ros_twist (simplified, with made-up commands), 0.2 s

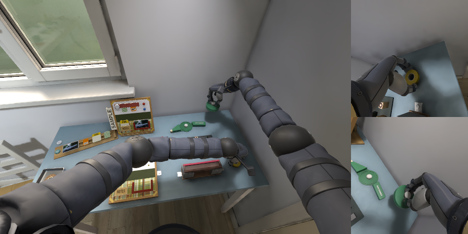R 750 -98 141, 0 0 -100, 73 68 0, 13, tips 15 29 124, 24 57 125, 6 56 125, -11 43 56, -22 42 51. L 489 -218 17, 1 -1 -100, -66 76 -1, 42, tips 15 -20 124, 24 -77 125, 6 -77 125, -10 -40 63, -21 -39 57. Camera 129 12 668, 67 10 -73, 15 -99 0

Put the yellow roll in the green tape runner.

right_twist: {linear: {x: 0.000, y: 0.000, z: 0.000}, angular: {x: 0.00, y: 0.00, z: 0.00}}
right_gripper: {position: 0.000}
right_thumb: {thumb_x: 0.000, thumb_y: 0.000, thumb_z: 0.000}
right_index: {index_x: 0.000, index_y: 0.000, index_z: 0.000}
right_middle: {middle_x: 0.000, middle_y: 0.000, middle_z: 0.000}
right_ring: {ring_x: 0.000, ring_y: 0.000, ring_z: 0.000}
right_little: {little_x: 0.000, little_y: 0.000, little_z: 0.000}
left_twist: {linear: {x: 0.000, y: 0.000, z: 0.000}, angular: {x: 0.00, y: 0.00, z: 0.00}}
left_gripper: {position: 0.027}
left_thumb: {thumb_x: 0.000, thumb_y: -0.003, thumb_z: -0.007}
left_index: {index_x: -0.001, index_y: 0.014, index_z: -0.005}
left_middle: {middle_x: 0.001, middle_y: 0.014, middle_z: -0.006}
left_ring: {ring_x: 0.000, ring_y: 0.000, ring_z: -0.011}
left_little: {little_x: 0.003, little_y: 0.000, little_z: -0.009}
